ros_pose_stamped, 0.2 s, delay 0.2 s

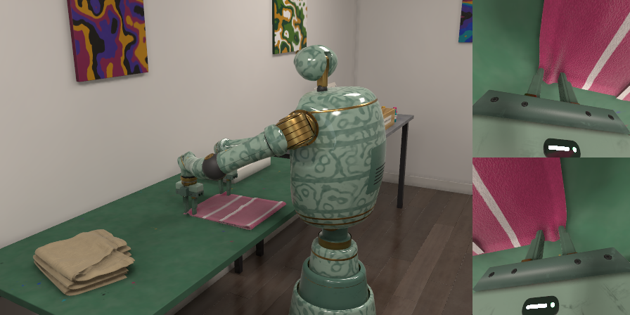R 569 -109 16, 1 1 -100, 100 -1 1, 29. L 574 149 16, 0 2 -100, -100 0 0, 29. Base. Camera -576 1626 764, 51 -82 -27, -85 -52 -3
right_pose: {position: {x: 0.5691, y: -0.1094, z: 0.0157}, orientation: {x: 0.709, y: 0.705, z: 0.006, w: 0.002}}
right_gripper: {position: 0.0291}
left_pose: {position: {x: 0.5737, y: 0.1493, z: 0.0155}, orientation: {x: -0.707, y: 0.708, z: 0.008, w: 0.006}}
left_gripper: {position: 0.0292}
base: {forward: 0.0000, left: 0.0000, turn_left: 0.000}

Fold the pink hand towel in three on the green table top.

right_pose: {position: {x: 0.5626, y: -0.1096, z: 0.0123}, orientation: {x: 0.709, y: 0.705, z: 0.006, w: 0.001}}
right_gripper: {position: 0.0216}
left_pose: {position: {x: 0.5676, y: 0.1498, z: 0.0120}, orientation: {x: -0.707, y: 0.707, z: 0.007, w: 0.004}}
left_gripper: {position: 0.0217}
base: {forward: -0.0001, left: 0.0001, turn_left: 0.000}
